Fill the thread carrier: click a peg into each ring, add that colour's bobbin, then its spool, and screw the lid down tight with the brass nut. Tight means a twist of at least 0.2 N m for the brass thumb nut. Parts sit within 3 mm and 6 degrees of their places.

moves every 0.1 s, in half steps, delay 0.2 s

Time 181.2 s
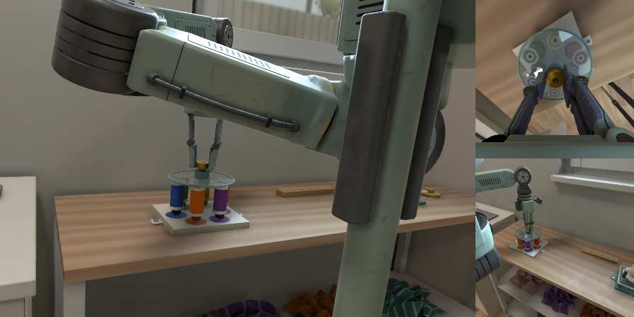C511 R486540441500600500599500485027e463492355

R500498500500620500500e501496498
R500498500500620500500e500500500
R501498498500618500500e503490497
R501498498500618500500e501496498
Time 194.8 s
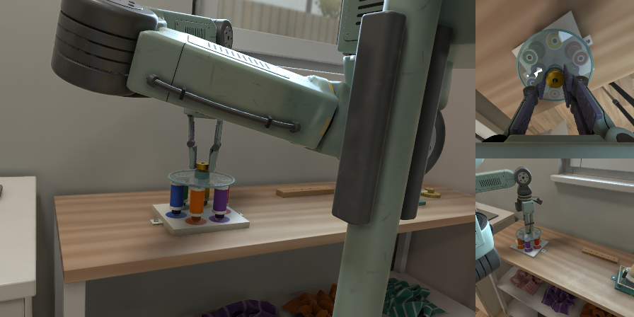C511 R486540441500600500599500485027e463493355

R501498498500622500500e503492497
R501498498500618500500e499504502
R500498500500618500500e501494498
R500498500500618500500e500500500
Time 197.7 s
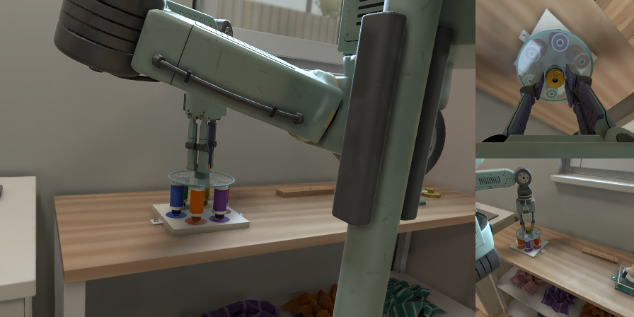C511 R486540441500600500466500406034e465487354

R500500500500390500500e504490498
R500500500500390500500e500500500
R498500499500388500500e503494500
R500500500500388500500e497508500
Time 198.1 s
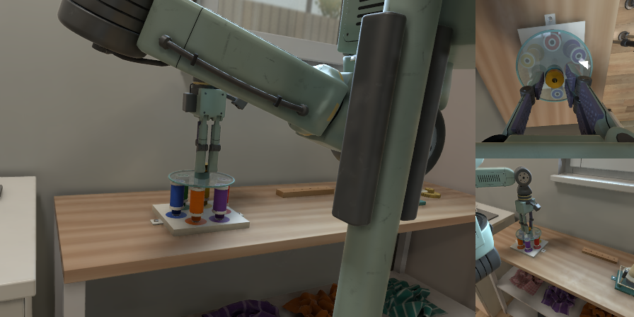C511 R486540441500600500544500410034e467482353

R500500500499386502500e502496501
R500500500500386500500e499506502
R500500500500388500500e501496498
R500500500500388500500e497506500
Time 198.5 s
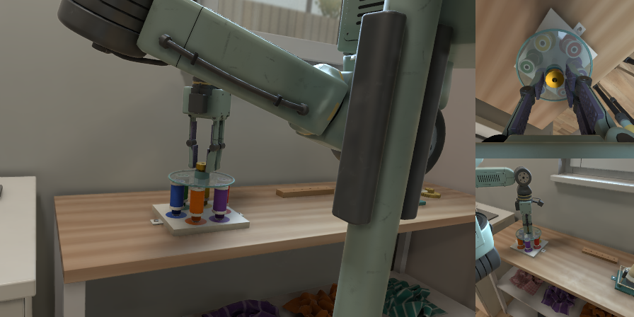C511 R486540441500600500595500468034e467482353

R500500500500386500500e502496501
R500500500500388500500e497508500
R500500500500410500500
R500500500500454500500
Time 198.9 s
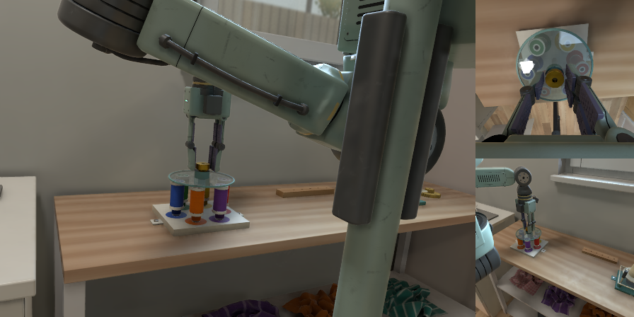C511 R486540441500600500589500545034e467482353

hold
hold
R500500500500500500485
hold
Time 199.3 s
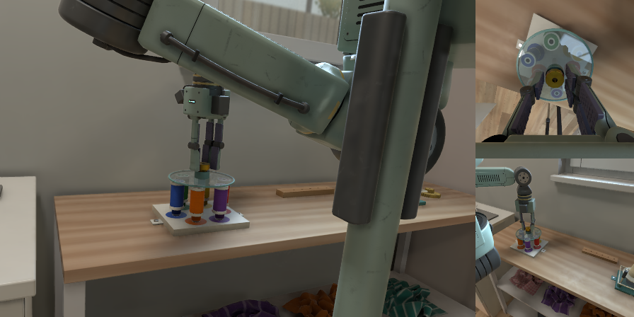C511 R486540441500600500564500577034e467481353

hold
hold
hold
hold
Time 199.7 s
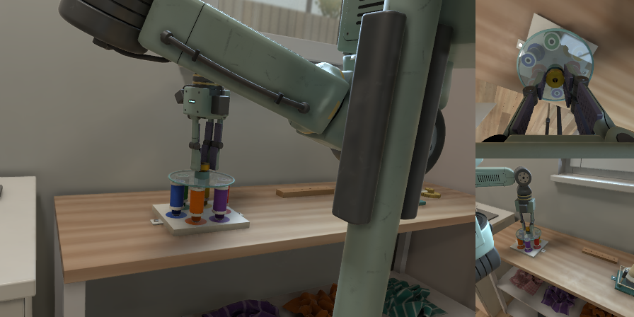C511 R486540441500600500564500577028e467481353

R500500500500524500500e493518502
R502500501500566500500
R502500501500598500500
R502500501500612500500
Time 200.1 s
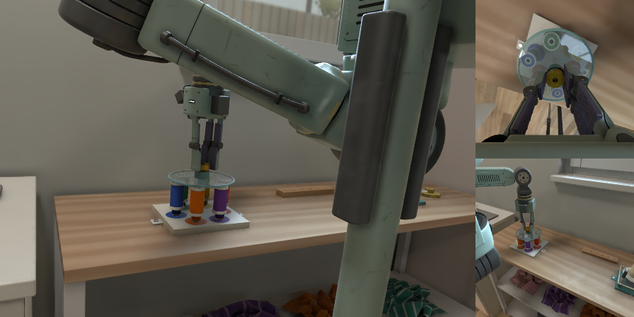C511 R486540441500600500568500573027e467483353

R502500501500612500500
R502500501500610500500
R500500500500612500500e496514502
R500500500500612500500e499506502
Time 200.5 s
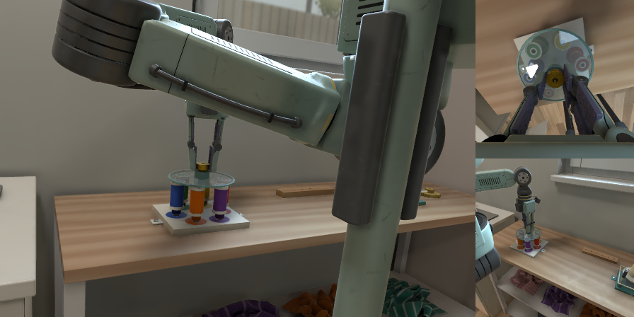C511 R486540441500600500599500510027e464491354

R500500500500612500500e503492497
R500500500500612500500e501496498
R501500498500610500500
R501500498500612500500e500502503
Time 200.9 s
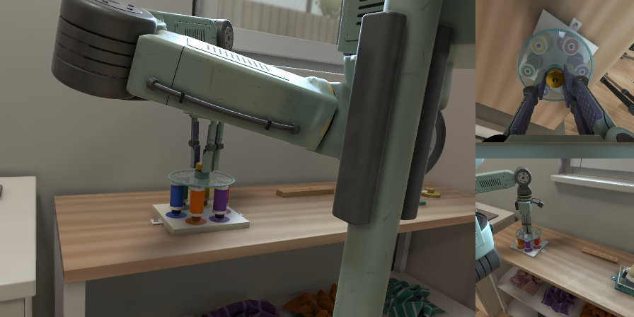C511 R486540441500600500578500437027e463493355

R501500498498614499500
R498500499500612500500e503490500
R497500500500614500500e501496498
R497500500500616500500e501494498
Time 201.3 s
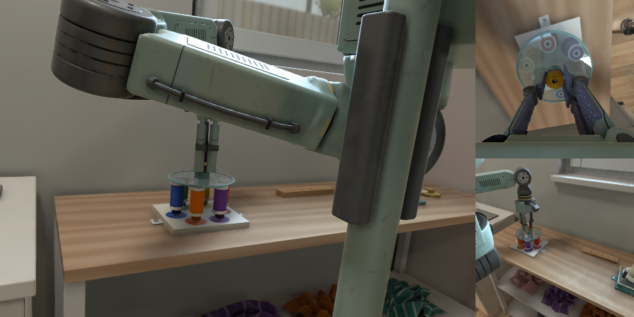C511 R487540441500600500512500401027e463494355

R498500499500614500500e502498501
R498500499500614500500
R497500503502588501500
R500500500500550500500
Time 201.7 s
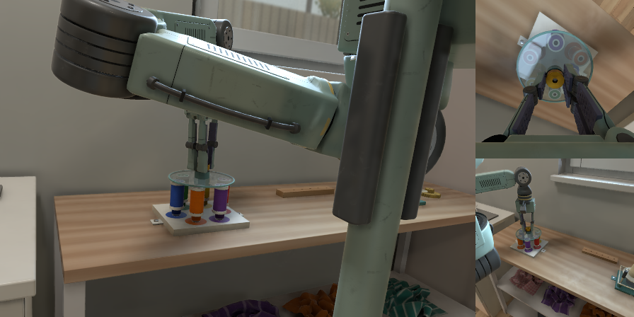C511 R486540441501600500438500422027e463493355

hold
hold
hold
R498500499499536502500e507472495
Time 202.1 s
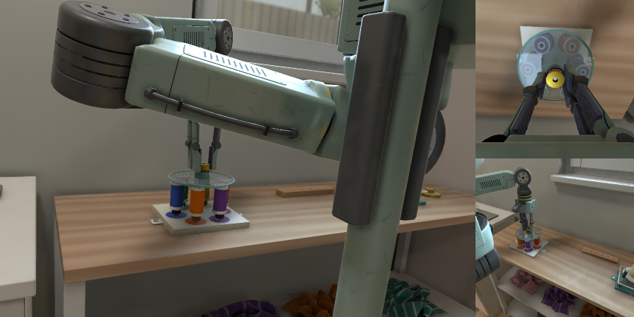C511 R486540441501600500412501452027e462496356

R498500499499564502500
R497498500502554501500
hold
hold
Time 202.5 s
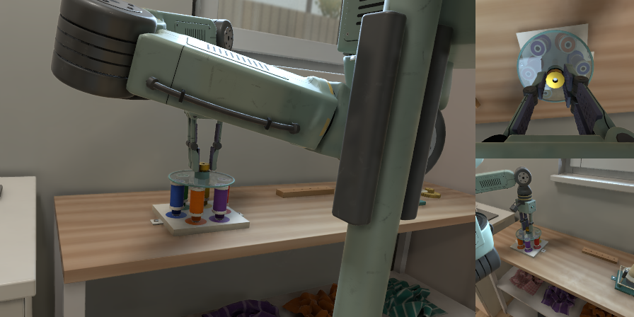C511 R486540441500600500404500472028e463494355

hold
R499500502500500500510
R499500502500500500507
hold
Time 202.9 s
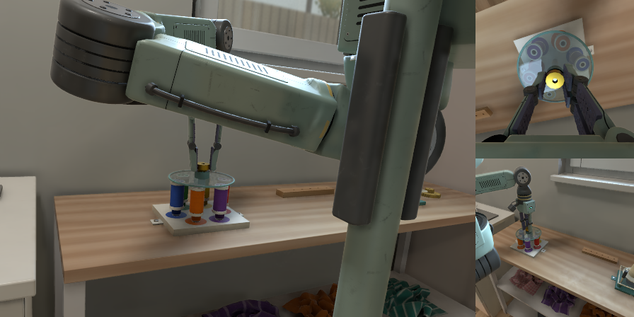C511 R486540441500600500402500482027e463495355

hold
R500500500502478501500e505484497
R500500500500438500500
R500500500500406500500
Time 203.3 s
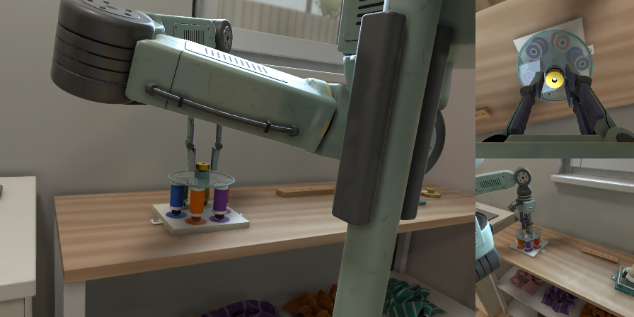C511 R486540441500600500402500481034e463495355

R500500500500394500500
R500500500500392500500
R500500500500390500500e518450494
R500498500500392500500e514464496
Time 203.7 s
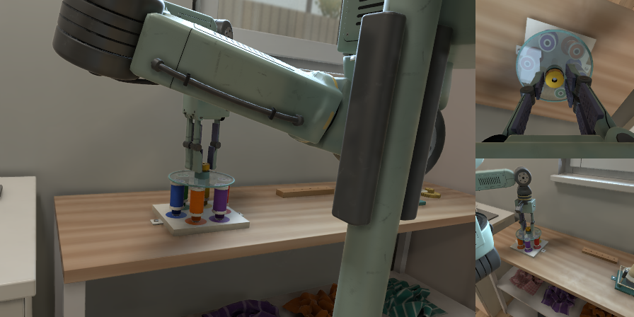C511 R486540441500600500433500426034e465489354

R500498500500394500500e504488498
R500500500500392500500e499504502
R499500502500394500500e499504502
R500500500500392500500e504492498
